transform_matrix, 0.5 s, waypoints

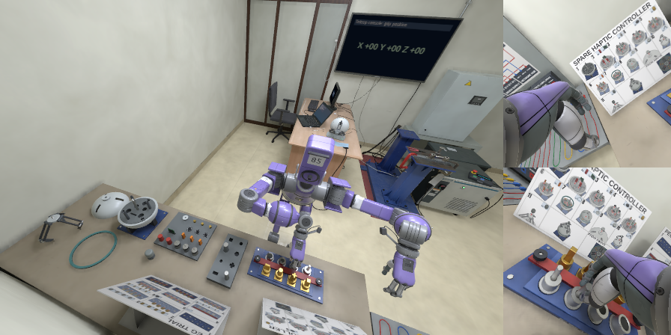R 494 31 80, 5 1 -100, 100 0 5, 8, tips 15 35 124, 24 57 125, 6 58 125, -10 43 56. L 530 354 243, 0 0 -100, -100 0 0, 50, tips 15 -14 124, 24 -80 125, 6 -79 125, -10 -40 66. Base. Camera 961 -102 1000, -75 -21 -63, -31 95 6
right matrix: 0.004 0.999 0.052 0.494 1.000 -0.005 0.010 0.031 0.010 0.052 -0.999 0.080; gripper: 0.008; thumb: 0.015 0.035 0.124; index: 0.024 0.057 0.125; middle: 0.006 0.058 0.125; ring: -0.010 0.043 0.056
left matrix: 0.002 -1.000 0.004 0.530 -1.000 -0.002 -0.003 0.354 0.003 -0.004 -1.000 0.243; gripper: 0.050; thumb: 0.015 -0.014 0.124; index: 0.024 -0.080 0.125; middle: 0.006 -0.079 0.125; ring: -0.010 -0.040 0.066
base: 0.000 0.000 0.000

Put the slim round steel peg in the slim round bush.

right matrix: 0.012 0.999 0.051 0.494 1.000 -0.012 0.009 0.031 0.010 0.051 -0.999 0.080; gripper: 0.022; thumb: 0.015 0.027 0.124; index: 0.023 0.067 0.125; middle: 0.006 0.066 0.125; ring: -0.010 0.042 0.059
left middle: 0.006 -0.080 0.125
